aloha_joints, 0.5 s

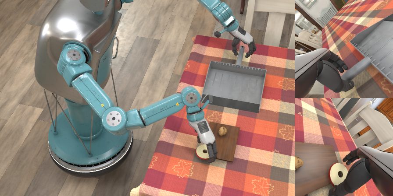R joints 86 38 -53 80 29 -99 74, 700 -358 31, 1 -2 -100, 64 -77 2, 82, tips 15 -2 125, 21 95 125, 4 95 125. L joints 116 29 -100 72 69 -59 51, 750 186 55, 2 0 -100, -100 0 -2, 33, tips 15 -22 124, 21 -69 125, 4 -71 125. Torso joints 108. Camera 838 -1346 1368, -23 65 -73, 96 29 -5
[2.021, 0.514, -1.739, 1.252, 1.197, -1.022, 0.886, 0.35, 0.015, -0.022, 0.124, 0.021, -0.069, 0.125, 0.004, -0.071, 0.125, 1.496, 0.661, -0.931, 1.396, 0.501, -1.722, 1.292, 0.86, 0.015, -0.002, 0.125, 0.021, 0.095, 0.125, 0.004, 0.095, 0.125, 0.108]

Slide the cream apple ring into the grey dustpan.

[2.021, 0.515, -1.738, 1.252, 1.198, -1.023, 0.885, 0.20, 0.015, -0.026, 0.124, 0.021, -0.059, 0.125, 0.004, -0.064, 0.126, 1.483, 0.661, -0.932, 1.394, 0.495, -1.710, 1.297, 0.85, 0.015, -0.001, 0.125, 0.021, 0.095, 0.125, 0.004, 0.095, 0.125, 0.108]
